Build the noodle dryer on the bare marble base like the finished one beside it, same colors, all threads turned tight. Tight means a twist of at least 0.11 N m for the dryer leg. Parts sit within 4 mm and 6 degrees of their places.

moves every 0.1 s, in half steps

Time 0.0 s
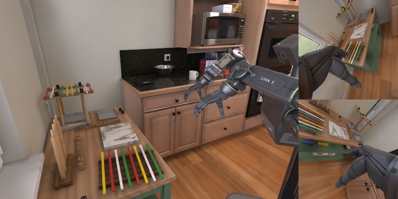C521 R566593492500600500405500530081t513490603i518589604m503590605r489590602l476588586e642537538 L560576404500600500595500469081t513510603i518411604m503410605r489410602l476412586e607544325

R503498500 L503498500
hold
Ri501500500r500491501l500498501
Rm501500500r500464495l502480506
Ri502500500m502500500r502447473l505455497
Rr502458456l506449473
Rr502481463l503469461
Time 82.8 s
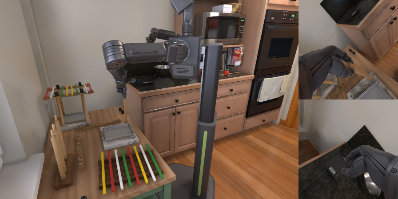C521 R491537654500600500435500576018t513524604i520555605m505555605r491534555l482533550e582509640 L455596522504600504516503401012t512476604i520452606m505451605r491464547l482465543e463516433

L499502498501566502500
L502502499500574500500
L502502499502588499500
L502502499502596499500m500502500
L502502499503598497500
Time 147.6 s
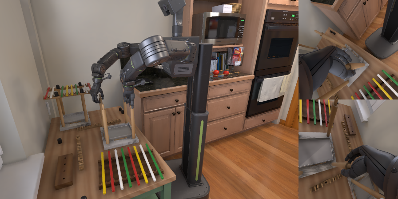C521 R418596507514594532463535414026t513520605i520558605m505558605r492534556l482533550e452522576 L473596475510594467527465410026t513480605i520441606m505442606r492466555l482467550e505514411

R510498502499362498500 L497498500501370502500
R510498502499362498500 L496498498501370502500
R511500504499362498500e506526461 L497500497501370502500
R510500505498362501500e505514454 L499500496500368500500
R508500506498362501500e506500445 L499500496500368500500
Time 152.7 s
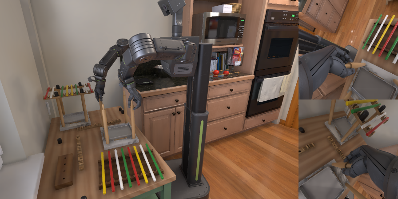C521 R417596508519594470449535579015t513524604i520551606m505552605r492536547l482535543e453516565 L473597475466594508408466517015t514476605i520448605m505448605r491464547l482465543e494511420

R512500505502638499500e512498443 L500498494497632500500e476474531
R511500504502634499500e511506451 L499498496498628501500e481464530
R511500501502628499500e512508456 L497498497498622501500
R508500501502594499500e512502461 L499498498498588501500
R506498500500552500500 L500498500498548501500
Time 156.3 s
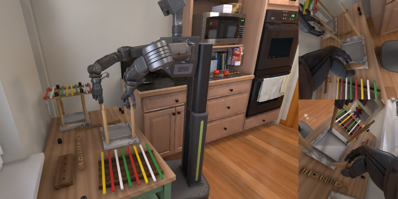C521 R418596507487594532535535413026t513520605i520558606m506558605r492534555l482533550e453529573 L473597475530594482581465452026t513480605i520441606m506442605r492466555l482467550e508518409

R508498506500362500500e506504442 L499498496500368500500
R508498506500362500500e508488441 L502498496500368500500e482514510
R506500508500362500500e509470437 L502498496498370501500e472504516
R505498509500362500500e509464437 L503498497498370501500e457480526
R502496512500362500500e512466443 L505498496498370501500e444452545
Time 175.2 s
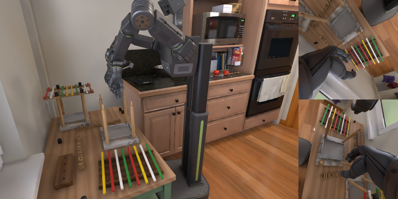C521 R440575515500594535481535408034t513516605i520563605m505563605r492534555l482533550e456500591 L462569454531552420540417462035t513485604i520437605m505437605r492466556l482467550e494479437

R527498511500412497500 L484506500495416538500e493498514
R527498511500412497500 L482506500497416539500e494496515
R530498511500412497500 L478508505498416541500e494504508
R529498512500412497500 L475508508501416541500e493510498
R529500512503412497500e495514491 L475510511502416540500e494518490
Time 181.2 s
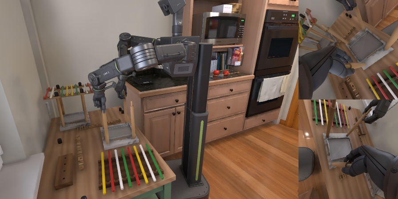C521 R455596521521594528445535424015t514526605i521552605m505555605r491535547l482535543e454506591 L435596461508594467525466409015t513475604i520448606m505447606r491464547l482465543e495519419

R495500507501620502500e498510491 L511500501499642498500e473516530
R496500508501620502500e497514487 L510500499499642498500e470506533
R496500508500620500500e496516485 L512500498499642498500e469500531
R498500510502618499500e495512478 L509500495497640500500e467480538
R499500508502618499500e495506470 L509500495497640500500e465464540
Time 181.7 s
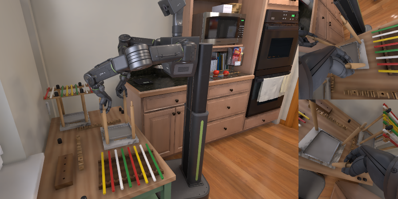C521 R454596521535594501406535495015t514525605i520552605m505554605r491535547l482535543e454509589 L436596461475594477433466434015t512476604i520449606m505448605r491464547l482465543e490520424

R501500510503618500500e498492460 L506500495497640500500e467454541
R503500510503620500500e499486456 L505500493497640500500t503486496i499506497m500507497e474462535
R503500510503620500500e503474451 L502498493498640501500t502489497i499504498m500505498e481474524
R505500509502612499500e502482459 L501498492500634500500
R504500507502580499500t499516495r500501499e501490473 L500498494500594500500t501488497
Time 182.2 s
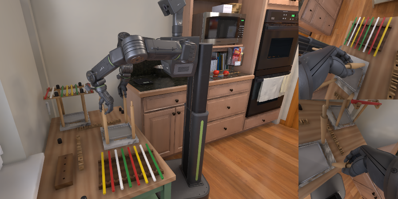C521 R454596521523594474436535568015t513525605i520551604m505554605r491535547l482535543e453506580 L436596460467594510409466524016t513477605i520449605m505448605r491464547l482465543e485513430

Li499505499
L501498502498514501500t501487497i499506499
Lt502485496i499507498m500506498
Rt502517495i499497500 Lt502483495m500507497
Rt502513496i499498499m500494497 Lt501488497i499505498m500505498
R504500505502496499500t500504499i500499499m500498499 L501498502500496500500t500496499i500502499m500502499
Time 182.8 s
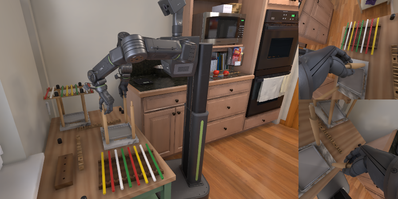C521 R454596521520594472444534575015t511525605i520551605m505554605r491536547l482535543e453505578 L436596460469594513413466535016t513477605i520449605m505448605r491464547l482465543e485512431

R504500505502492499500t500499500i500500499m500501500 L501498502500492500500t500501500i500499500m500499500
R503498503500490500500t500499500i500501500m500502500 L503498503500488500500t500501500i500498500m500498500
R503498503500482500500t500499500i500502500m500503500 L503498503498480501500t500502500i500498500m500498500
R501498502500446500500t500499499i500503500m500503500 L504498505500444500500t500502500i500497500m500497500
R499500498500404500500t499497499i500504500m500503500e503488516 L504498507501402502500t500504500i500496500m500496500e502510496
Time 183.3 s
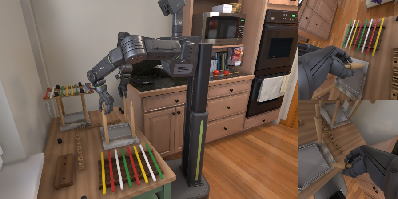C521 R454596522524594475434534567021t512521605i520553604m505556605r491536547l482535543e453505579 L436596460467594508409466522021t512479605i520446605m505446605r491464547l482465543e485513431

R497500497500374500500i500502500 L503500510501372502500t500502500i500495500m500496500r500500502l500500502e505506493
R499500496500364500500t500498500 L502498512500360500500t501500500r500501503l500501503e508502491
R500498494500364500500i500502501r500499504l500499503e501504538 L501498510500358500500r500502506l500502505e510502487
R503498495500364500500t501500500r500499503 L499498508500358500500e513502481
R505498493500362500500t501501500i500502501r500498505l500498505e499518543 L496498508500358500500m501500500r500500503l500500502
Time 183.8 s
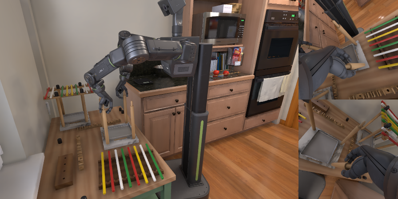C521 R454596521534594507408535482026t511519604i520557605m505558605r491535549l482534545e454503585 L436596461475594476433465434026t513480605i520441605m505442605r491466552l481467548e487513428

R506500495500362500500i500502500r500500503l500500503e500518537 L495500507500358500500r500500502l501500501e523502475
R507500496500362500500i500501500r500501503l500500502 L494498505501358502500l501500501e525504471
R506498498498362501500r500500502l501500501e501518523 L494498502501358502500r500500502l501500501e527502470
R509498498498362501500r500500502l501500501 L494498500501356502500l500500501e526500472
R509498498499362498500 L496498498503356500500l500500501e520504478
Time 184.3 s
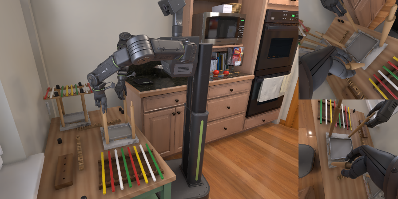C521 R454596521511594533469535411026t512520604i520558605m505558605r492535554l482533548e454506591 L435596461510594466527465410026t513480605i520441605m506442605r491466555l482467549e492513422

R510500502500362500500r500500501l500500501 L496498498503356500500e520500480
R510500502500362500500r500499501 L496498495501358502500e511504488
R510498505500362500500 L496498495500358500500e505508493
R508498506499362498500l500500501e494548492 L498498494500356500500
R508500506499360498500e494542487 L500498494501356502500
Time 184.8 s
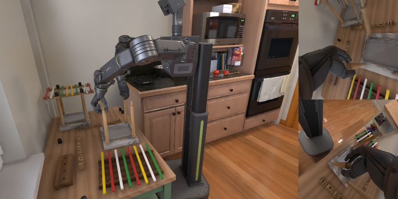C521 R455596521478594527561535429026t512520604i520558605m505558605r492534555l482533550e453511589 L435596461534594493592465481026t513480605i520441605m506442605r491466555l482467550e496513419

R506502508499360498500e495536478 L503500495500356503500
R505498509500360500500e496510467 L503498495498356501500
R502498509500362500500e496500459 L503498495498356501500
R501498507500362500500e498490457 L506498495500356500500e474498528
R499498508500362500500e499474456 L509498498500356500500e472496532
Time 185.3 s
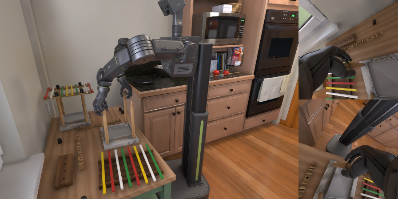C521 R455596521467594494592534518026t512520604i520558605m505558605r492534555l482533550e452514583 L435596460522594527560465572026t513480605i520441605m506442605r491466555l482467550e492513422

R498500507500362500500e504456452 L510498499500356500500e469496534
R496500508500362500500e505456456 L511498501500356500500e468488540
R495498507500364500500e505468469 L510498502499358498500e467482544
R497498505500370500500e504482483 L511498504499366498500e470482541
R498498504500410500500 L507498505499406498500
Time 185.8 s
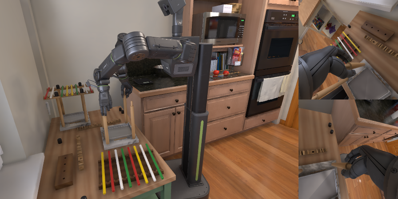C521 R455596522488594468532534588026t512520604i520558605m505558605r492534555l482533550e453507576 L436596460487594532465465587026t513480605i520441605m506442605r491466555l482467550e486509430

R500500503500454500500 L504498505498450501500
hold
L503498500500498500500
L503498500
hold
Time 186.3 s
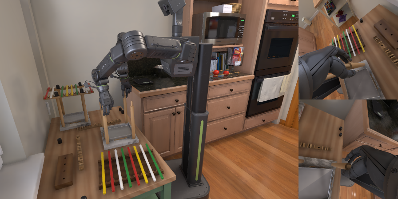C521 R455596522495594466514534593026t512520604i520558605m505558605r492534555l482533550e453506576 L436596460481594528447466577026t513480605i520441605m506442605r491466555l482467550e486509431

hold
hold
Rt500505500i500496500m500496500 Lt500494500i500504500m500505500
hold
Ri500496500m500496500 Lt500494500i500505500m500505500
Rt500499500i500496500m500496500 Lt500499500i500505500m500505500
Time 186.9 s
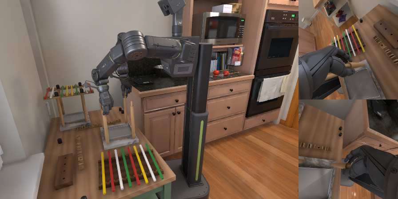C521 R455596522495594466514534593019t512523605i520554605m505554605r492534555l482533550e453506576 L436596460481594529447466577018t513476605i520445605m506446606r491466555l482467550e486509431

Ri500496500m500496500 Li500505500m500501500
Ri500496500m500495500 Lt500494499i499501500m500502499
Ri500495500m500501500 Lt501487497i499502499m499504498r500500499l500500499
Ri500495500 Lt501483495i499505498m499506497r500500497l501500498
Rt501504499i499499499m500498499 Lt501487496i499505498
Rt501509498i499498498m500495498r500500499l501500499 Ll501499498
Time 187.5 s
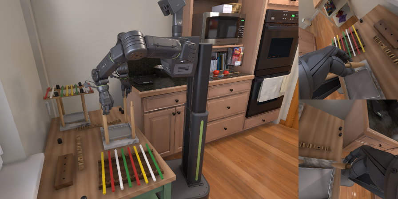C521 R455596522495594466514534593017t512521604i520549605m505552605r492534555l482533550e453506576 L436596460481594528447466578016t513474605i520446605m505447605r491466553l482467548e485509431

Ri499498499m500495499r500500497l501500498 Lr500500498l501500498
Rt501509498i499496499 Lr500500498l500500498
R506498500500522500500t501510498m500494498l500500498 L500498500500524500500r500500498l500500498
R507500499500564500500t501511498i499495499r500500498l500500498 L499498498500568500500r500500498l500500498
R509500498498602501500r500500498e497512505 L496498498500608500500t500487496i499506498r500500498e512492487
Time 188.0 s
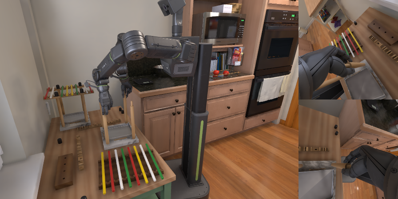C521 R455596522488594468534534588015t513523604i520549605m505552605r492534552l482533547e453507576 L435596460488594532466466588016t513474605i520446605m505447605r492466550l482467545e486509431

R507500496498622501500m500493497r500500498l501501498e498512510 L494498500501630502500r500499498l500499498
R508500494500628500500t501512497i499495498r500500498e499506514 L496498501501636502500m500507497r500499498
R505500493500630500500t501511497r500500498l500500498e500508518 L494498502501636502500e524510467
R505500493500630500500t501512497m499492497r500501498l500500498e500504521 L494500505500636500500r500499499l500499499e530530459
R502500493498630501500t501514496i498494498m499491497r500501498e501498526 L494500505500636500500t500487496i499507498m501508497
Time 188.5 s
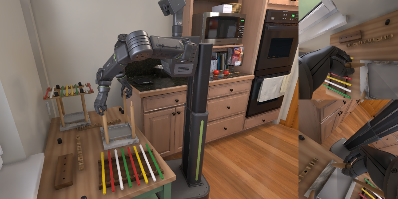C521 R456596522467594493591534522015t513523604i520549605m505553605r492534549l482534544e453508579 L435596460522594527557465575015t512474605i520446605m504446605r492465548l482465543e491509424

R499500493498630501500m499490496 L495500507501636502500t501486495r500499499
R498500494498630501500r500501499l500501499e502488521 L498498510501636502500t501485495
R496500493498630501500i499493497 L499498511501636502500
R495500494498628501500e504486523 L501498510500638500500
R493500495498628501500e503496529 L502500512500638500500
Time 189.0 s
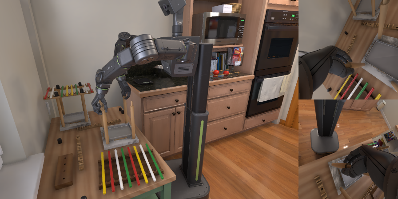C521 R456596521473594521575535443015t513523604i520549605m505552605r492535547l482535543e453505584 L435596460534594499594466499015t512474604i520446605m505446605r492464547l482465543e495512419

R492500499498628501500e503502531 L505500512500636500500
R492500499498630501500e503506534 L505500512502636499500
R491500502498630501500e502504521 L508500509502636499500
R493500504498630501500e501516523 L509498511502638499500
R491500505501630502500e500518521 L511498509500638500500
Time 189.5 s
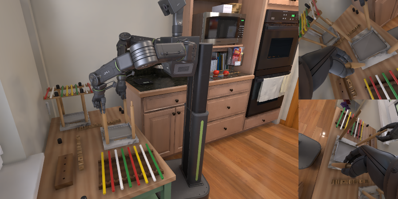C521 R455596520506594534486534407015t513523604i520549605m505552605r492535547l482535543e454506590 L435596461514594469539466414015t512474604i520447605m505446605r492464547l482465543e495517419

R492500506501630502500t499514496i499494498r499501499e499522514 L511500507499638498500
R492500509501630502500e498518504 L512498505499638498500
R493500511500630503500e497518497 L513498502499638498500e473514530
R496500511501630502500e495518491 L511498501499638498500e469498531
R499500511501630502500e494518481 L510498499497638500500e469480537
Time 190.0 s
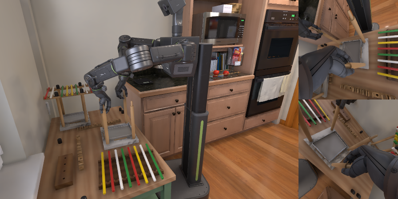C521 R454596521532594514415535461015t513523604i521549605m505552605r491536547l482535543e454510591 L435596461480594473446466423015t512475604i520447605m505447605r492464547l482465543e491521423

R500500513500630500500e495508473 L510498497497638500500e465468540
R502500512500630500500e496498464 L509498495497638500500e470468536
R505500512500630500500e497478450 L506498495497638500500e476464536
R505500512502630499500e499468443 L505498493497636500500e482470531
R506500510502630499500e502462441 L505498493497636500500e490476522
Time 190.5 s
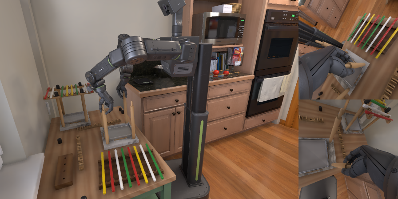C521 R454596521529594482420535549015t513523604i521549605m505552605r491536547l482535543e453508583 L436596461466594504406466508015t513475605i520447605m505447605r492464547l482465543e485514430

R506500508500606500500e502476456 L503498495497612500500e496488511
R507498505501564502500 L503498497498568501500
hold
hold
L503498500500500500500
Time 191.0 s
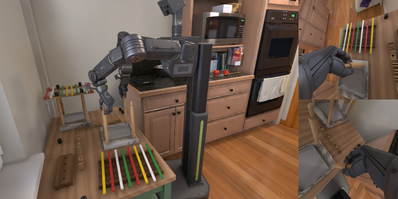C521 R454596522520594473444534576015t512523604i521549605m505552605r491536547l482535543e454505577 L436596461470594516417466544015t513475605i520447605m505447605r492464547l482465543e485512431

hold
hold
hold
R503500503499494498500t499507498i499498499m500495498 L504498502498496501500t501492498i500503499m500504499
R503500503499492498500t500499500i500499500m500499500 L504498502498492501500t501500500i500501500m500501500
R504500502499488498500i500501500m500501500 L504498502500488503500t500501500i500499500m500499500
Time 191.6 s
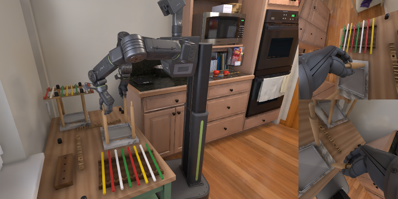C521 R454596522521594473443534575016t512522605i521549605m505552605r491536547l482535543e453505577 L436596461470594515416466543017t513476605i520447605m505447605r492464547l482465543e485512431

R503498500500480500500t500499500i500502500m500503500 L503498503501480502500t500501500i500498500m500498500
R502498499500448500500t500499500i500503500m500503500 L504498505501446502500t500501500i500497500m500497500
R499498496498412501500t500498500i500503500m500504500e502488514 L504498507500408500500t500502500i500497500m500496500e498508504
R499500496497384500500t500497500i500504500m500504500 L502498509500378500500t500503500e500506500
R500500494500374500500t500498500i500502500 L499498508500368500500e502508496
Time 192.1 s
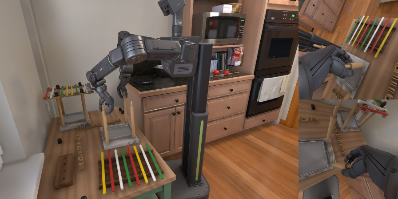C521 R454596521529594482420534550022t513520605i521553605m505556605r491536547l482535543e454503579 L436596461466594503406466509023t512479605i520444605m505444605r492464547l482465543e485513431

R500498494500372500500t499500500i500503500m500502500r500500501l500500501e501502536 L499498508500366500500m500499500r500500501l500501502
R503498495500372500500t500501500i500503500r500499503l501498502 L499498508500366500500i500499500m500499500r500501503l500501503
R503498495500372500500i499503500r501497504l501498504e499520545 L498500507500366500500t500499500r500503504l501502503e516498481
R506498495500372500500t500501500r500498505l500499503 L497498505501366502500r500501505l501501504e521502475
R507500496498372501500r500500503e500518531 L495498504501364502500l500500503
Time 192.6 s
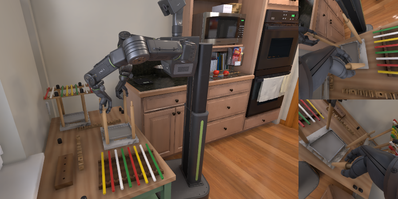C521 R455596521530594517418535454026t512519605i520558605m505559605r492534551l482533546e454504587 L435596461482594470451465420026t512480605i520442605m505442605r492466551l482467546e488513427

R507498499497372500500i500501500r500500503l500500501e500520531 L497498503501364502500r500499503l500500503e524504472
R507498499499372498500l500500501 L496498501502366499500r500500502e524508472
R508500501500372500500r500500502l500500501 L496500501503366500500e522510473
R508500501498372501500r500500502l500500501 L494498500501366502500r500500501l500500501e522498479
R508500501498372501500l501500501 L496498498501364502500r500500501e520500480
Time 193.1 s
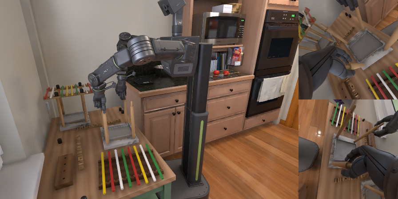C521 R455596521503594535491535407026t512520605i520559605m505559605r492534555l481533548e454506590 L435596461516594469543465417025t512480605i520442605m505442605r492466555l482467549e493513421

R510498502500372500500l501500502 L497498497500364500500
R508498504500372500500 L497496497500364500500e508504491
R508500506499372498500 L499498496500364500500
R506500508499370498500 L500498494501364502500
R506500508500370500500 L502500493500364503500e489494512
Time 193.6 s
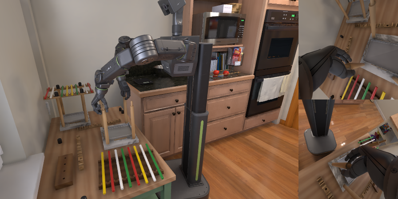C521 R455596521474594522572534439026t512520605i520559605m505559605r492534556l482533550e453513589 L435596461535594497593465493025t512480605i520442605m505442605r492466555l482467550e495513419

R504498507500370500500 L503498495500364503500
R502498509500372500500e496506464 L505498496498364501500e478494524
R501498507500372500500e497492463 L505498496500364500500
R501498507500372500500e499484459 L507498496500364500500e471498530
R498500507500372500500e500474460 L509498498500364500500e472498532
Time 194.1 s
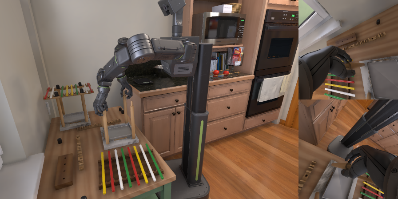C521 R455596522467594491590534526026t512520605i520559605m505559605r492534556l482533550e452514583 L435596461520594528554465577025t512480605i520442605m505442605r492466555l482467550e492512423

R498500507500372500500e503460458 L509498498500364500500e472500532
R498500507500372500500e505456459 L510500502500366500500e471494537
R497498505500372500500 L510498502499366498500e473492536
R497498505500380500500 L510498505499374498500e474484538
R497498503500416500500 L507498505499410498500e481488530
